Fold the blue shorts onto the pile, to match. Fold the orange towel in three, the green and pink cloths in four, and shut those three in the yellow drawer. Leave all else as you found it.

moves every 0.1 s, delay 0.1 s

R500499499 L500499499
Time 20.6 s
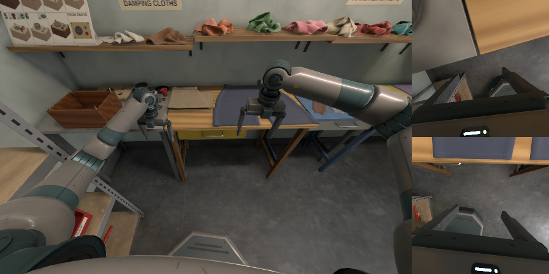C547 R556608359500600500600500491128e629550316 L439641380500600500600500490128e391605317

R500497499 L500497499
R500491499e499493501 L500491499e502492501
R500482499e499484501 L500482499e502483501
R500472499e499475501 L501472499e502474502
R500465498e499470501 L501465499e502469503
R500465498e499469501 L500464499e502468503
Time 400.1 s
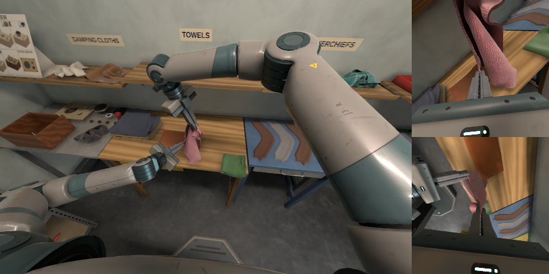C547 R491602365532594507557475578004e550524335 L470640371536547581574538445003e367606288

R509494492503486504500 L494483493493509515500
R508495492503487504500 L491483492492509515500
R508495493503487504500e521492499 L489483492492509516500
R508496493503487504500 L488481492492509516500
R508495493503487503500 L487480492492509516500
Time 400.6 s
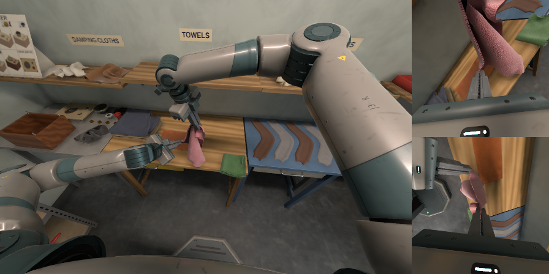C547 R495600362524595518542473587004e561520335 L467633369534561572559546433003e363593296

R507496493503488503500 L486477492492510516500
R507495493503488503500 L485475492492510517500
R506496493503489503500 L483471493491510518500
R507496493503489503500 L484468493491510518500
R507496493503489503500 L485466494491511519500
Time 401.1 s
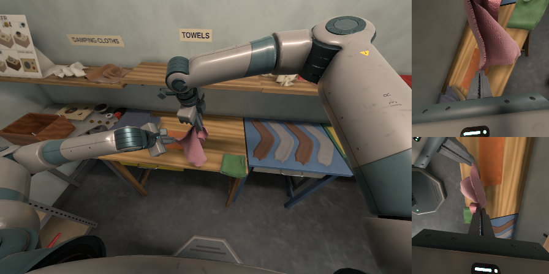C547 R497599360516595525529471591004e569518335 L461625366527575560539549422003e361580303

R506496494503489503500 L486465494491511519500e508462525
R506496495503491502500 L487462494491511519500e511463526
R506496496502492502500 L488460494491510519500
R505497496502493502500 L489458494491510519500
R505497496502493502500 L491458495491510519500
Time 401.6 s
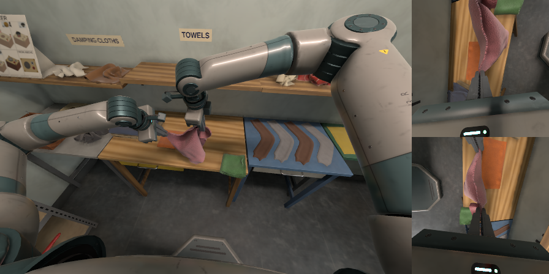C547 R499598359509595531517468593004e578517334 L454609364513588546512545412003e365563314

R504497496502493502500 L493463495490511519500
R503498495502494502500 L495471494491510518500
R502499493 L497482491493507513500
R501500491 L498491489
R500500487500498500500 L498497485
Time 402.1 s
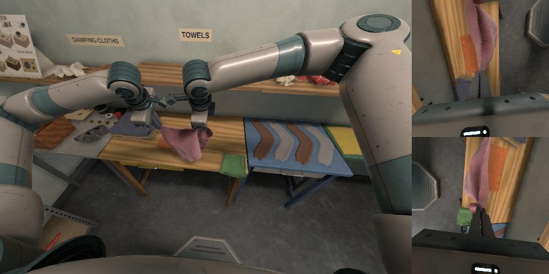C547 R500597357504594534511466594004e581517333 L451598362498594535492535407003e372554323

R499501483 L498499482
R498502479 L498501479
R499503476 L499502477e493495495
R499504473 L499505475e493488494
R499504473 L499506474
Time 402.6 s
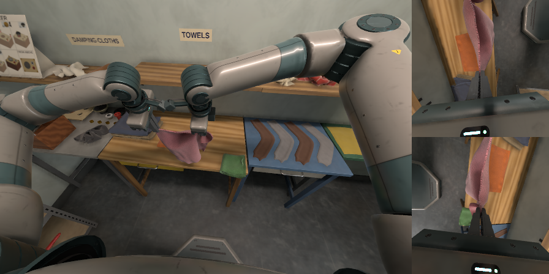C547 R500598351503594534509466594004e580517333 L450598356497594535491534407003e371553322

R499503479 L499504480
L500502487
hold
L501500498
hold
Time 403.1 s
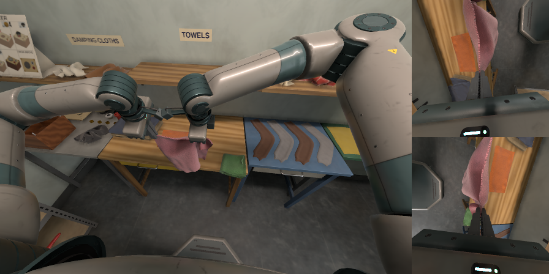C547 R499599344503594534509466594004e579517333 L450600349497594535491534406003e369550320

R501499498
L501499498500501500500
hold
hold
hold
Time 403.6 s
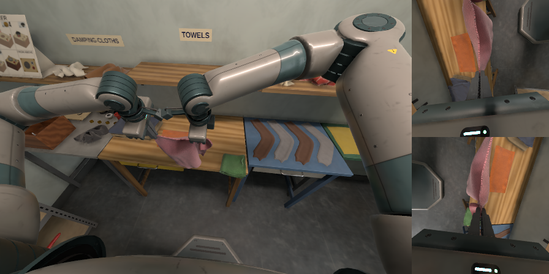C547 R499599344503594533509466594004e579517333 L450600349497594534490534406003e369550320

hold
R501499499501500500500 L501498499
hold
hold
hold
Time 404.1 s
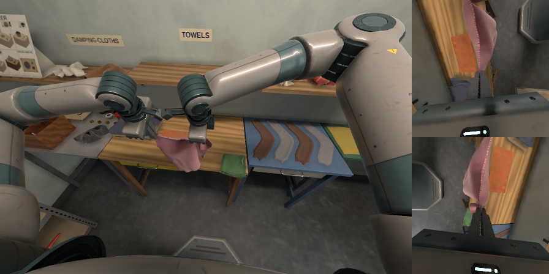C547 R499599344503594534510466594004e579517333 L450600349497594534490534406003e369550320

L501499499
hold
hold
hold
hold
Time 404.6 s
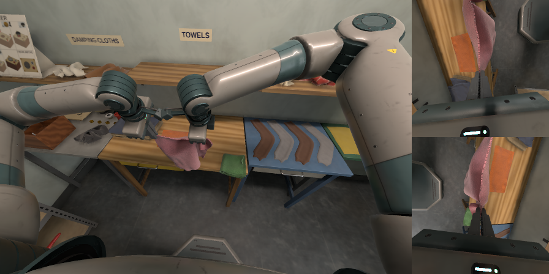C547 R499599344503594534510466593004e578517333 L450600349497594534490534406003e369550320

hold
R503500503503502504500 L505493502499496501500
R506501508506505508500e516503498 L509487506499493502500e518485516
R508503512508508511500e522508498 L512482510498490503500e524474522
R509505514509509512500 L514481511498489504500e525467521
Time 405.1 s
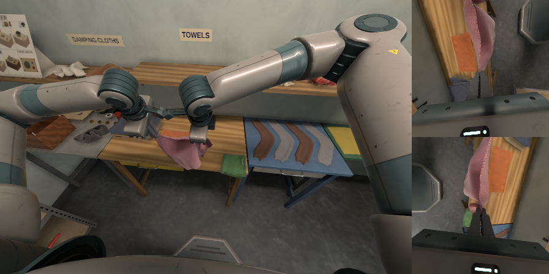C547 R500600345501593536513464592004e581517333 L451598350495594534493533406003e372549322

R507507514510509512500 L514483511497488504500e525464519
R505508515511509513500 L513484510497488503500e524465516
R502510515511510513500 L512486510497488503500e526467515
R501512515512511514500 L512487511498488503500e525467513
R500516515512511515500 L513488511498488503500e527467512
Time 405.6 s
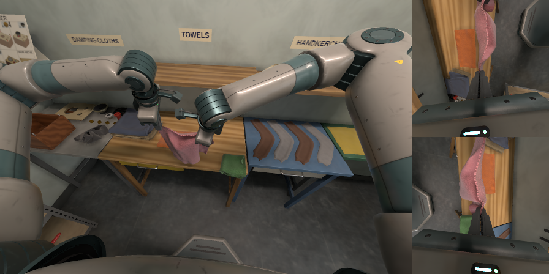C547 R501603351491587548530456584004e588523333 L455592355486595529506530405003e381536329

R498519516512511516500 L514489511498488503500e528467511
R497521516512511516500 L514491511498487503500e527469510
R496522516512511516500 L513493511498487503500e526476510
R494522516512511515500 L513496511498487502500e527485511
R493523516512511515500 L514498511497488502500e528487511
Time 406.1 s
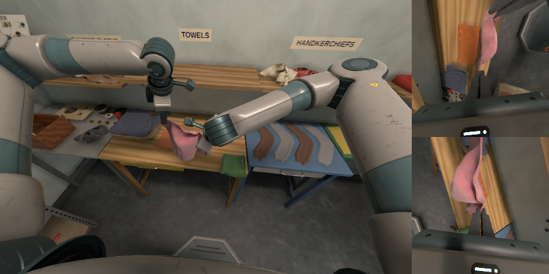C547 R500610358483576563552452571004e591538334 L460589360477595523521527406003e391523333

R491523517513511515500 L514500511497488503500e529484510
R491524517513511515500 L514501512498488503500e530486510
R490522516513511516500 L514501511498488503500
R489521515512511516500 L513502509498488503500
R488519513511510515500 L511501508499490502500
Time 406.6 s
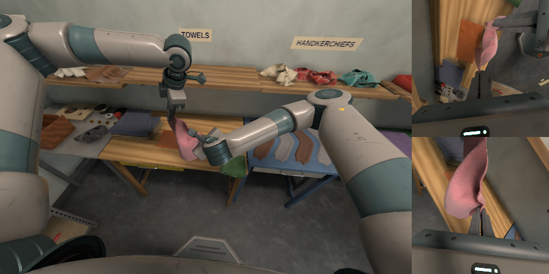C547 R496621366480559578573455552003e588562334 L466589365470594514537525410003e404517338

R487517511510510513500 L509502507499492502500
R488514509510509512500e483537495 L508502506499493501500e517500506
R489511507509508511515 L506502504499494501500e516496504
R493506504507506508500 L504501502500495501500
hold
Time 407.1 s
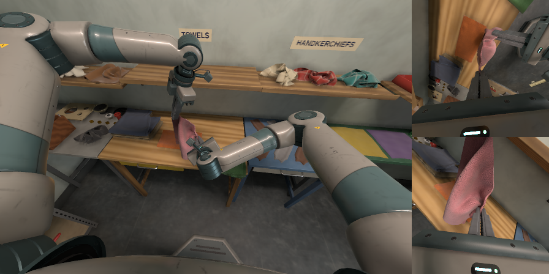C547 R492627370481546587585463538003e583575333 L469590368467594509545524414003e410517340

hold
R500499499501500501517
R500499499500500500500
R501499498 L501499499
R502495494
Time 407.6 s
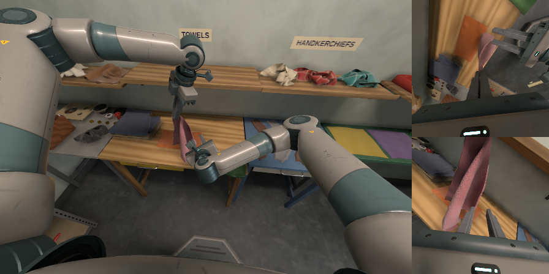C547 R491628371482542589587465534035e582578332 L469590368466594508547524415003e411516340

R504492487
R507489479
R510488474500500500503e505499499
R511491472e504500499 L502499498
R511496473 L503500498
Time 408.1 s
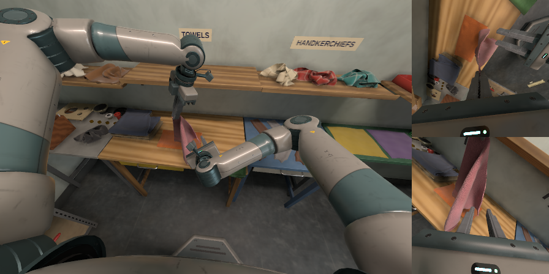C547 R493625366482542589587465534038e583578332 L469590368466594508547524415003e411516340

R510501474 L505503498
R510505475 L507504498
R509509475 L509506498
R509511476500500500497e501513495 L510506498
R507509482500500500497 L508505498
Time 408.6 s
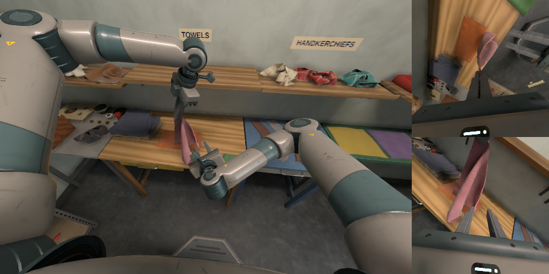C547 R497626356482542589587465534038e584581331 L471592368466594508547524415003e413517341

hold
hold
hold
hold
hold
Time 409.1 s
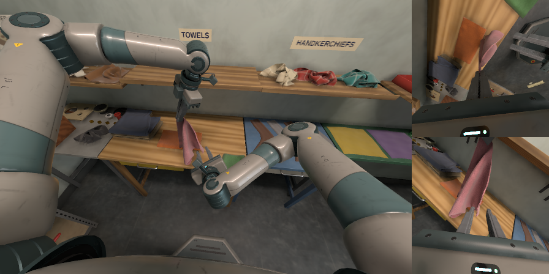C547 R498628352482542589587465534035e583583330 L473593368466594508547525415003e414517342

hold
hold
hold
hold
hold
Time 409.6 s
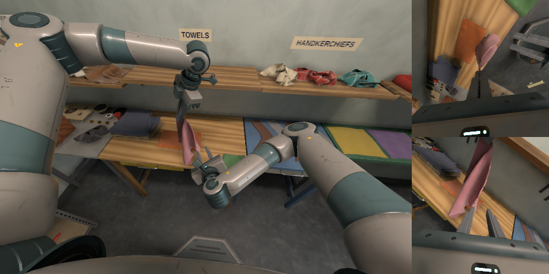C547 R498628352482542589587465534035e583583330 L473593368466594508547524415003e414517342

hold
hold
hold
hold
hold
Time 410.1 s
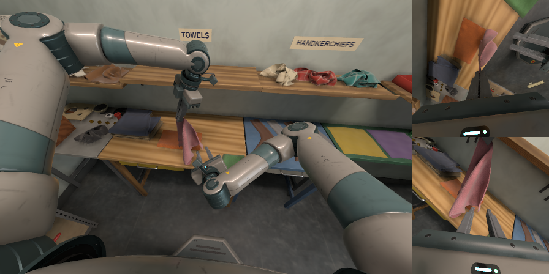C547 R498628352482542589587465534035e583583330 L473593368466594508547524415003e414517342

hold
hold
hold
hold
hold
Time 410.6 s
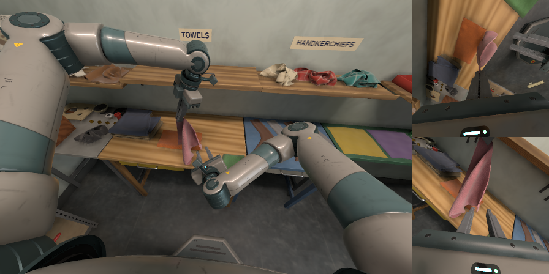C547 R498628352482542589587465534035e583583330 L473593368466594508547524415003e414517342

hold
hold
hold
hold
hold
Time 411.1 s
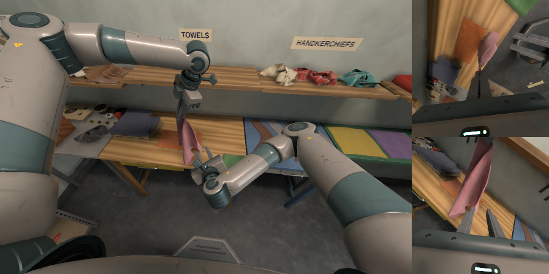C547 R498628352482542589587465534035e583583330 L473593368466594508547524415003e414517342

hold
hold
hold
hold
hold
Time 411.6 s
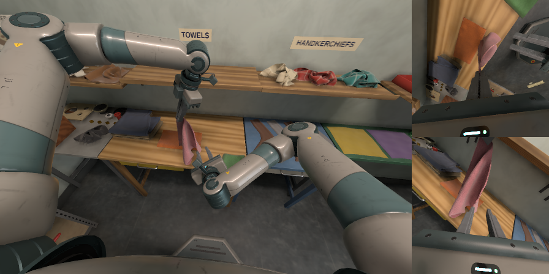C547 R498628352482542589587465534035e583583330 L473593368466594508547524415003e414517342

hold
hold
hold
hold
hold
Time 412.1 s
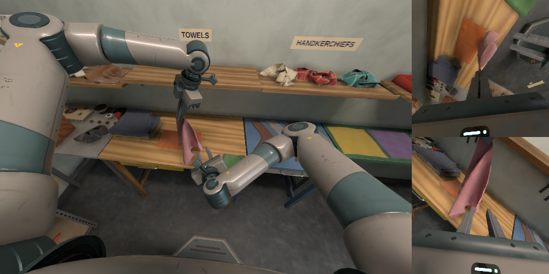C547 R498628352482542589587465534035e583583330 L473593368466594508547524415003e414517342

hold
hold
hold
hold
hold
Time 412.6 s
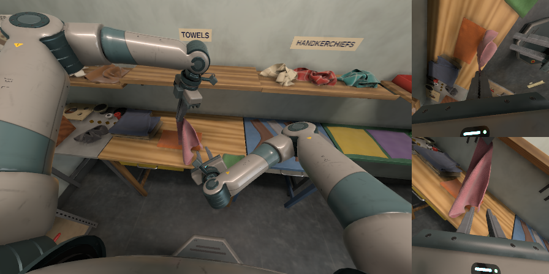C547 R498628352482542589587465534035e583583330 L473593368466594508547524415003e414517342

hold
R499512507500507502500
R497525516500514504500
R496533523500519505500e475534490
R497531526500520505500e474530491
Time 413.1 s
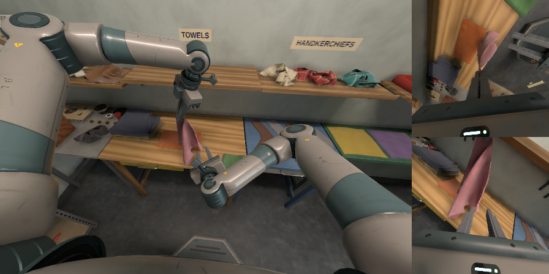C547 R498631354486542590589466530035e581587329 L473593368466594508547525415003e414517342

R499525527500515504500e483519494
R500520527e493510496
R501516528e502502499
R501513527e504498500
R501510523
